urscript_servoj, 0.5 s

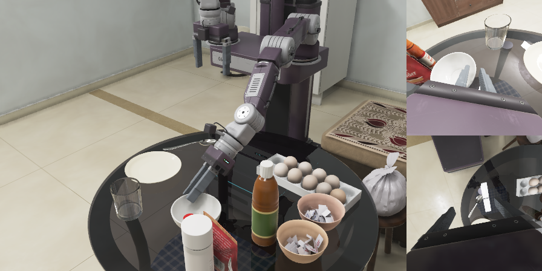R joints -36 29 77 0 74 36, 403 58 787, 0 0 -100, 0 100 0, 110. L joints 16 82 43 72 23 65, 750 279 576, 75 -18 -63, -48 -82 -33, 28. Torso joints 389. Camera 1323 901 1239, -62 -61 -49, -68 73 -5
servoj([-0.6225, 0.5129, 1.3452, -0.0012, 1.2832, 0.6227]) # right
rq_move(0) # right
servoj([0.2728, 1.4336, 0.7557, 1.2524, 0.4082, 1.1332]) # left
rq_move(190) # left
set_torso([0.389])

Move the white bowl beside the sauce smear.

servoj([0.2648, 1.5014, 0.6298, 1.1349, 0.4220, 1.2687]) # left
